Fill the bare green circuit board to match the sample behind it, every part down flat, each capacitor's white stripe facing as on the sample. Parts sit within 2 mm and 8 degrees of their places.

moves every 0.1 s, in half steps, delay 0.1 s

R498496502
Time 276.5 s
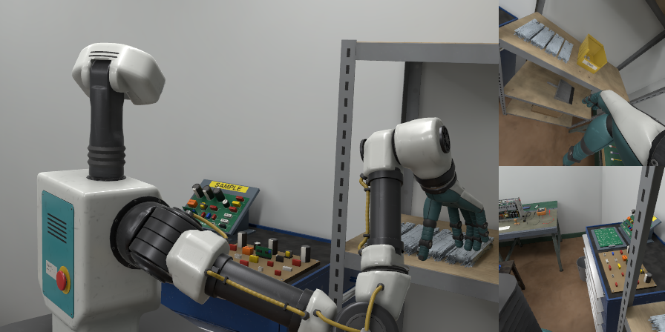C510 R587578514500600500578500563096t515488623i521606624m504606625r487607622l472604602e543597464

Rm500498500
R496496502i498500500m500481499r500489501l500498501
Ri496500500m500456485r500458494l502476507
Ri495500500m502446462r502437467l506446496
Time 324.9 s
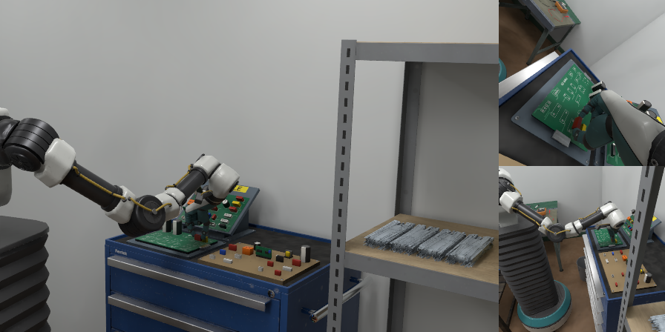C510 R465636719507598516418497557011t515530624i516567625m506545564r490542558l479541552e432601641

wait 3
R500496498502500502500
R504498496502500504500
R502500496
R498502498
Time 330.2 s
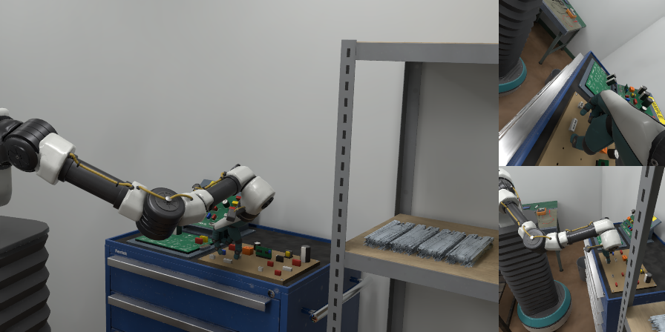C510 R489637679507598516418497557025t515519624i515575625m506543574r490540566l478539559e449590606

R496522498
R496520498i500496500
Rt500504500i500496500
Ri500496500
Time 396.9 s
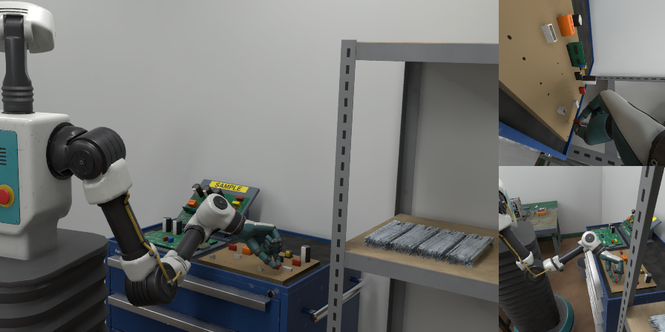C510 R522637657559568456562497579000t516538624i516557625m507544568r490541561l479540555e446629592

R502506496495488493500
R500506498498494496500
R498504500
R498502500
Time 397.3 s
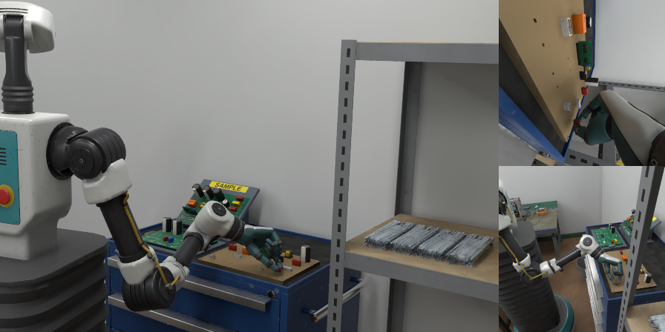C510 R523638656564565458557497582000t516538624i516557625m507544568r490541561l479540555e446630589

hold
hold
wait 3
R496496498500496500500
R496498498500492500500
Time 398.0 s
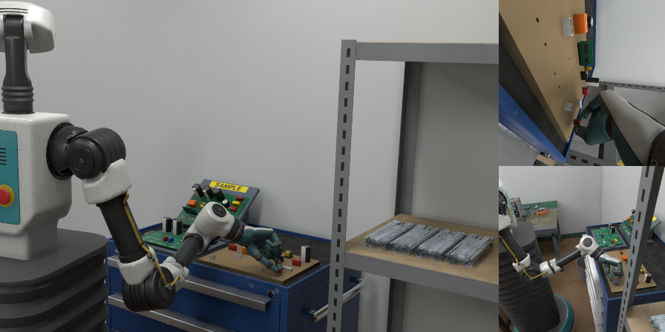C510 R523639656564565459556497583000t516538624i516557625m507544568r490541561l479540555e446630588

R496500498
R498502498
R498502498
R498502500
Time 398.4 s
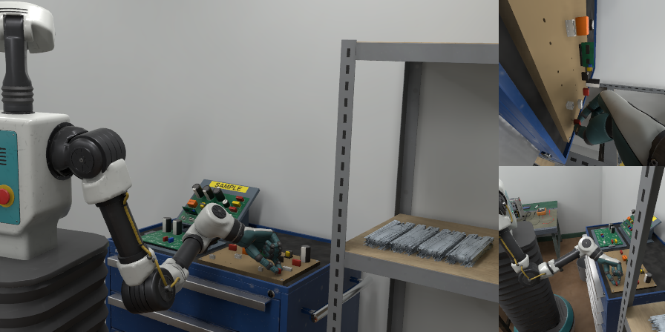C510 R522640656565565461554497584000t516538624i516557625m507544568r490541561l479540555e446630586

hold
hold
hold
R498500500500498498500
R498504500
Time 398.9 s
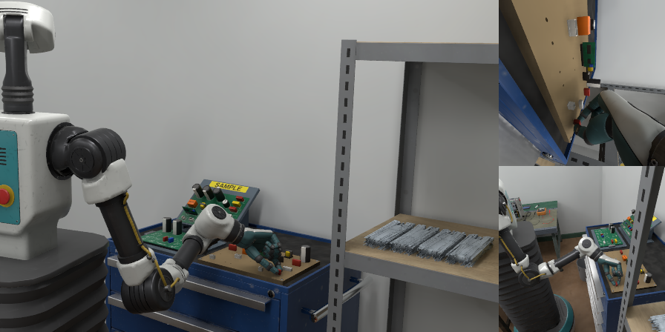C510 R523640656566564461554496584000t516538624i516557625m507544568r490541561l479540555e446630586

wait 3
Rt500503500i500498500
R496496500t500501500i500499500
Rt500498500i500502500
R498494500t500495499i499504499
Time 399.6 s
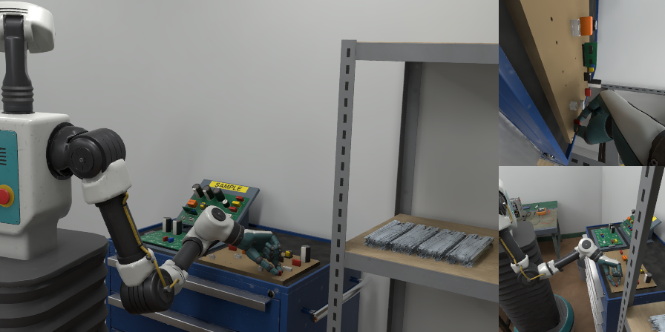C510 R522641656566564461553496584000t516537625i516558626m507544568r490541561l479540555e445630586

R498490500t500489499i499511499m500500502r500500501l500500501
R498482500t500488500i499512500r500500502l500500502
R498470500i500508500m500500502r500500503l500499503
R498458500500500502500m500500502
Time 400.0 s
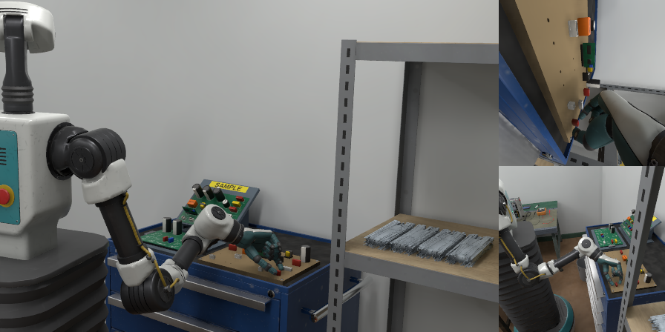C510 R522638656566564461553496584017t515525624i515570625m507544570r490541563l478540557e446630586

R500444500502500504500m500500502r500500502l500500502
R500436498505500509500m500500502r500500502
R502436498510500515500m499500502
R504448498515500522500l501500501
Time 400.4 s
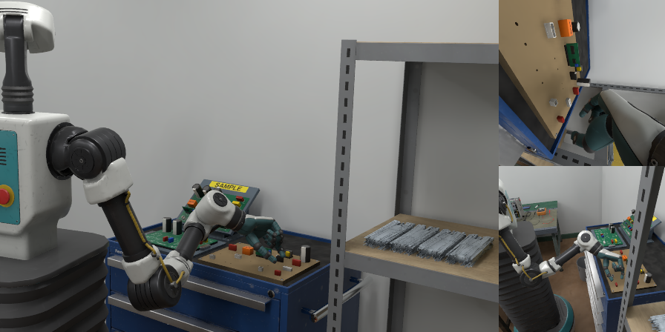C510 R523628656563568463553496584019t515523624i515570625m507544572r490541565l478539559e453627588

R504468496515500524500m500500502
R504484496515500524500
R502496496512500521500
R502498498512500517500
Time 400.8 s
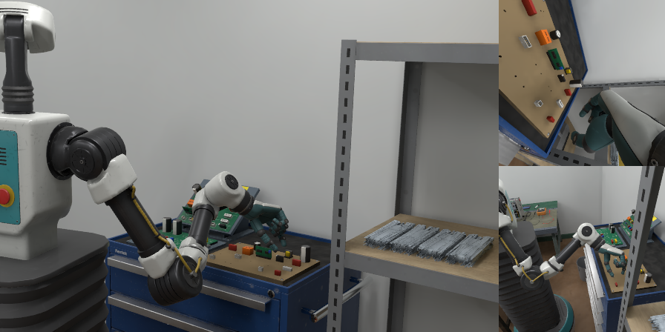C510 R523623655549583472554497584019t515523624i515570625m506544574r490541566l479539560e465621583

R498500500507498511500
R498502500505498507500
hold
hold
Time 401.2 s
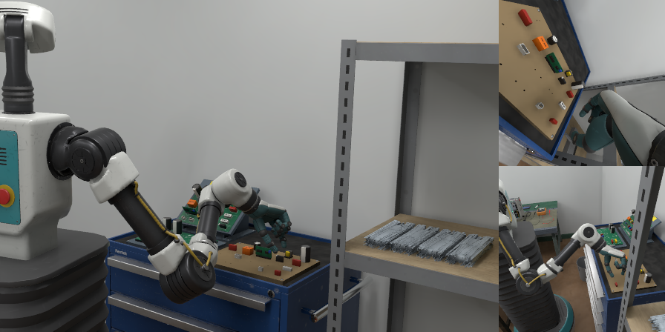C510 R523624655544587476553497584019t515523624i515570625m506544574r490541566l479539560e469618579

hold
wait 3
R498496502
hold
hold
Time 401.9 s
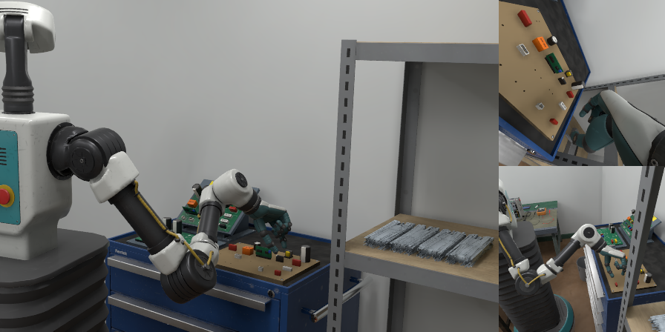C510 R524624655544587476553497584019t515523624i515570625m506544574r490541566l479539560e469618579

R498498500
hold
B501503500
B503513500
B506527499
B509540499
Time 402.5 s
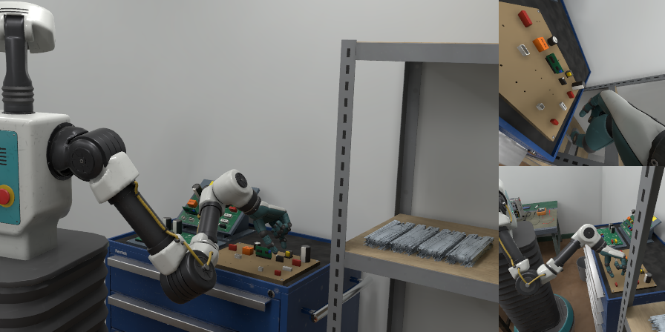C510 R522625656543587476553497584019t515523624i515570625m506544574r490541566l479539560e464618582

B511551499
B513557499
B513559499
B513557499
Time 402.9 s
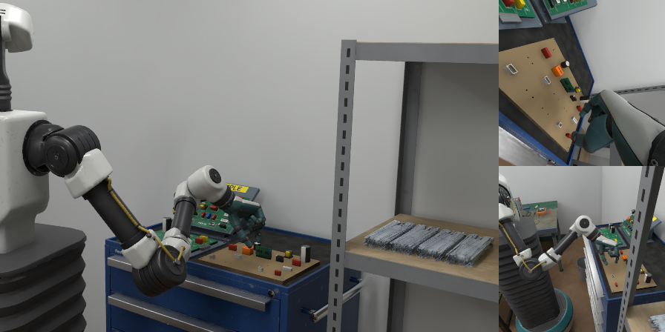C510 R497623671544586476554496584019t515523624i515570625m506544574r490541566l479539560e443618595

B511551499
B509541499
B507530500
B504516500
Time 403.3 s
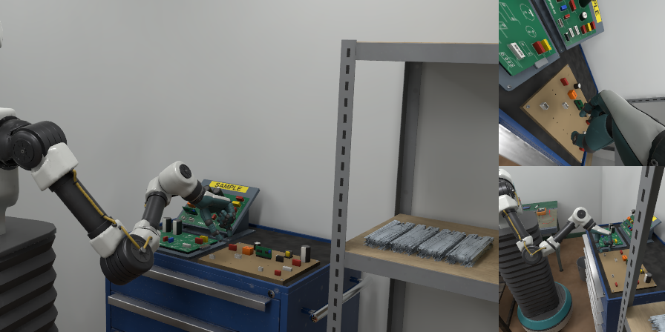C510 R482624681544586475554497584019t515523624i515570625m506544574r490541566l479539560e428617604

hold
hold
hold
hold
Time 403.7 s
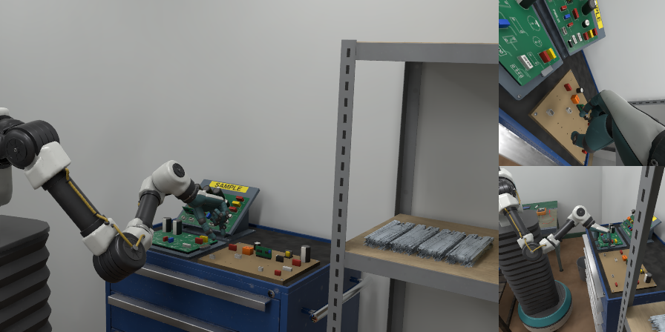C510 R483624681543587476554497584019t515523624i515570625m506544574r490541566l479539560e427617605

hold
hold
hold
hold
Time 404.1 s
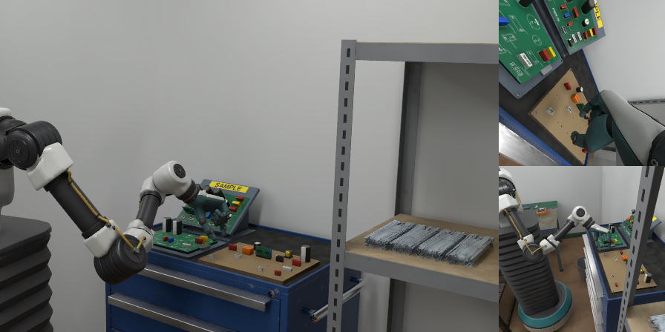C510 R481624681544586476554496584019t515523624i515570625m506544574r490541566l479539560e426618605

hold
hold
R500492500500502500500
R502488498500506500500
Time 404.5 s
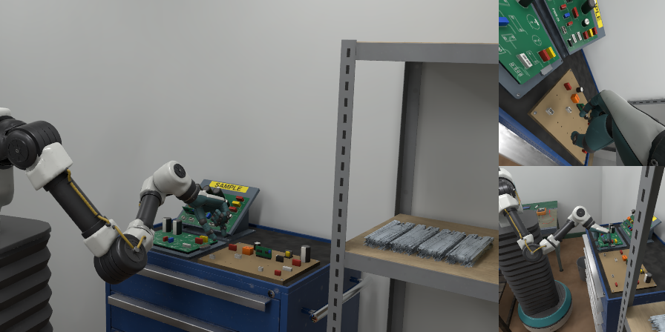C510 R482624681544587475554497584019t515523624i515570625m506544574r490541566l479539560e427618605

R509488495502514502500
R515490490502520504500
R525490487504526504500
R530490484505532506500
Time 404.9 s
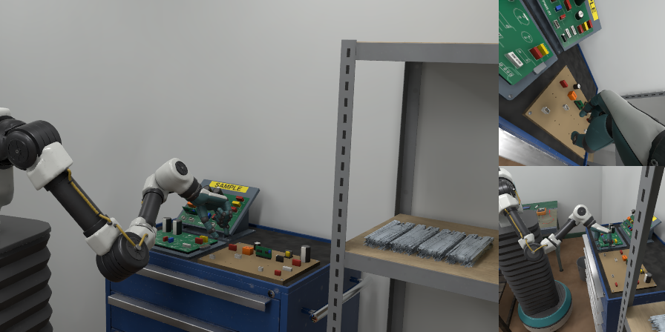C510 R484622680539588472563496578019t515523624i515570625m506544574r490541566l479539560e429616607

R536490480507540505500
R542490477507544505500
R543492475507548505500
R545494473509548505500
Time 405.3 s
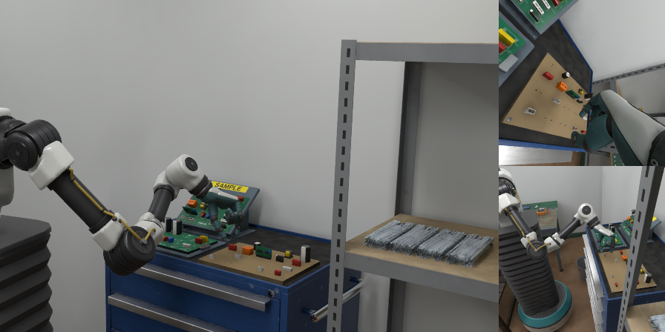C510 R493621675526591467583496556019t515523624i515570625m506544574r490541566l479539560e432613612

R545496473511548505500
R545494473510548503500
R545494471510550501500
R545496471510550501500
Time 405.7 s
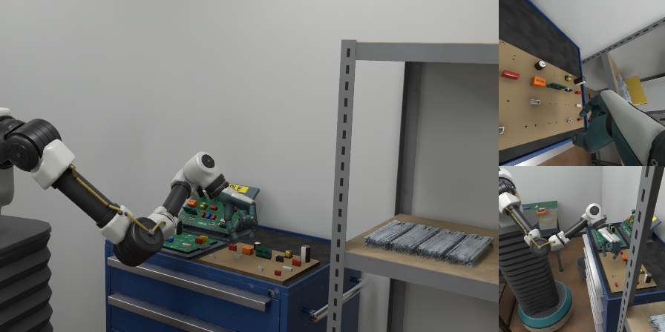C510 R503621668510594468598496519019t515523624i515570625m506544574r490541566l479539560e436608616

R543500471510548501500
R543502471510548499500
R545504471510548499500
R543508471510548497500
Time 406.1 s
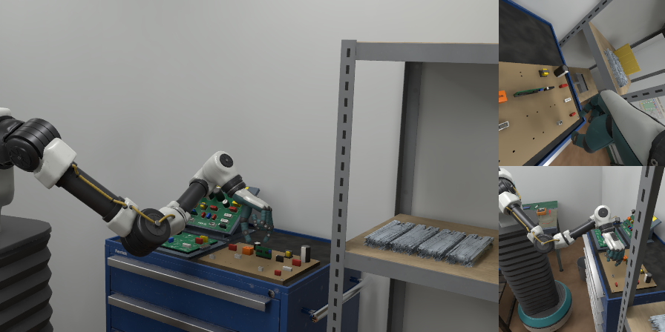C510 R511622663500596473599497488019t515523624i515570625m506544574r490541566l479539560e440604621

R541514471510548497500
R537522474507544495500
R532530476507538495500
R526538479506532495500
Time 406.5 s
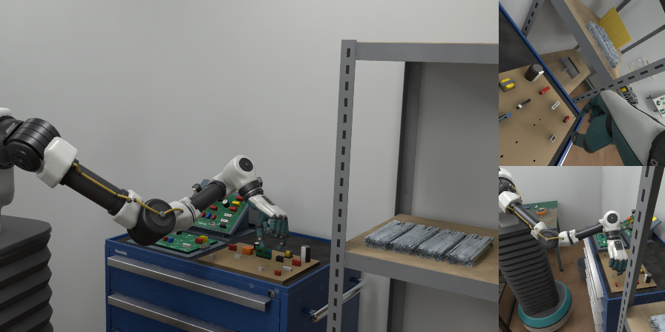C510 R520626658494598480589497455019t515523624i515570625m506544574r490541566l479539560e441599628

R517538486504520496500
R507534491502512498500
R500526496
R498514498
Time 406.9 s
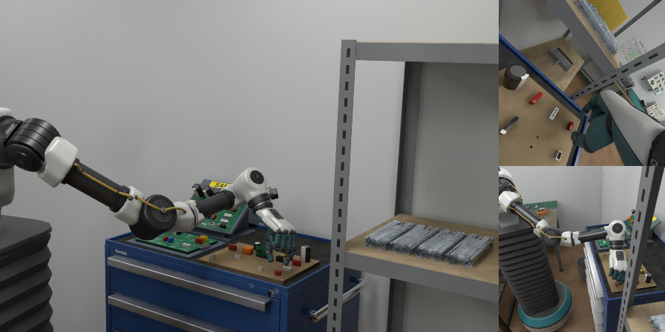C510 R524635656492598484582497443019t515523624i515570625m506544574r490541566l479539560e441599630

R496506498
hold
R496498498
hold
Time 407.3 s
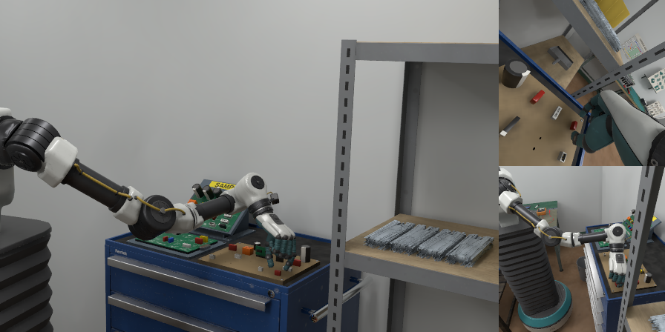C510 R524637656493598484582497443019t515523624i515570625m506544574r490541566l479539560e440599630

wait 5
R496494496
hold
hold
hold
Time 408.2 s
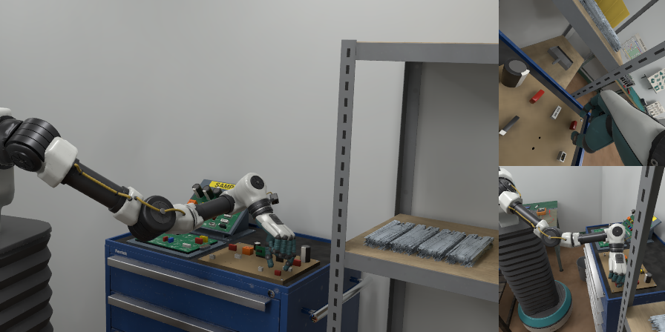C510 R524637655493598484582497443019t515523624i515570625m506544574r490541566l479539560e440599630

R496510498500496500500t500504500i500497500
R496520496502492500500
R494516497t500504500i500497500
R496502496t499504500i499497500
Ri499497500
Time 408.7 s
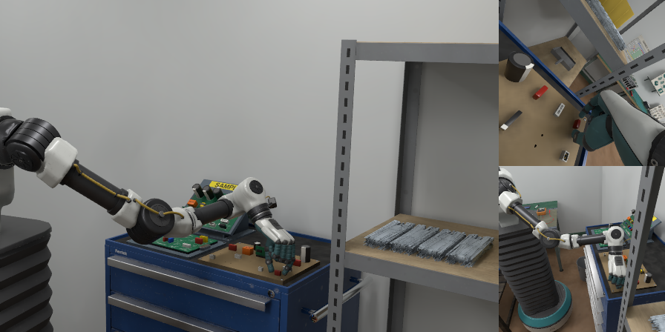C510 R523640655493599484584497446013t516528624i516567625m506544574r490541566l479539560e440601628

Rt500503500i500496500
Rt500503500i500496500
Rt500503500i500496500
Rt500504500i500496500
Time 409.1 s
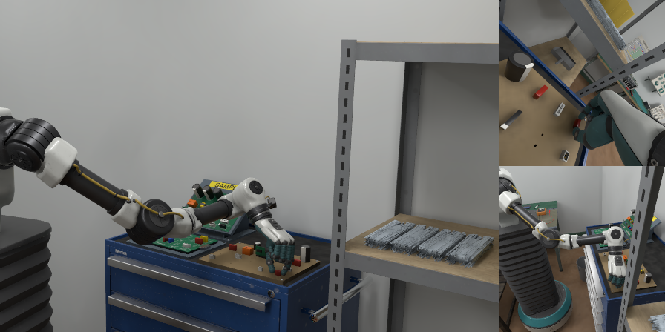C510 R523640655493599484584497446007t515531624i515563625m507544574r490541566l479539560e440601628

Rt500501500i500499500
Rt501505498i501495498m500500498r500500499l500500499
Ri501494498m500500497r500500497l500500497
Rt501507498i501493498m500500497
Rt500507499i501494499m500500497r500500497l501500497
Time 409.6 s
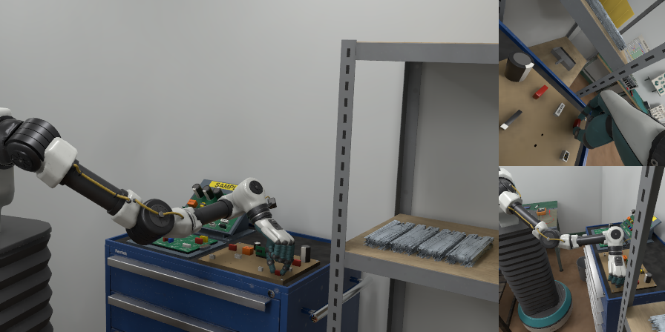C510 R523640655493599484584497446005t515532624i516561625m507544572r490541563l479539557e440601628

Rm500500497r500500497
R498494498m500500497l500500498
R498488498m500500497r500501497l500501498
R496482500
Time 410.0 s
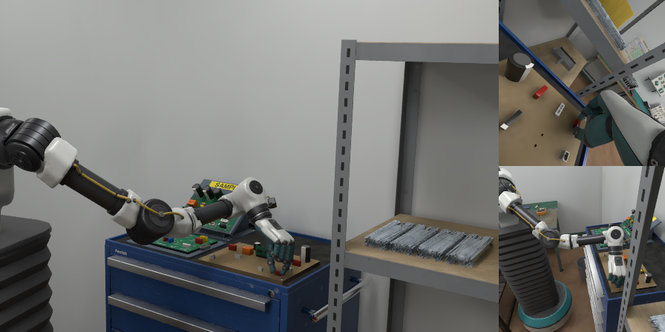C510 R523639655493599484584497446005t515533624i516562626m507544568r490541559l479540554e440601628

R487474508500494500500t501506498m500500497l500501499
R476472515500488500500
R461474527500480500500
R448480538500474500500
